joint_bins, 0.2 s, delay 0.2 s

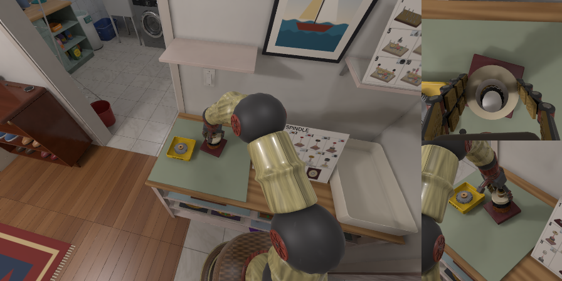R joints -20 22 37 79 -24 24 47, 707 205 961, 37 -4 -93, -11 -99 0, 80. Torso joints 286. Camera 59 201 1768, 60 2 -80, 4 -100 0

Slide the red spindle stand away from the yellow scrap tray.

138 132 125 127 136 126 111 134 128
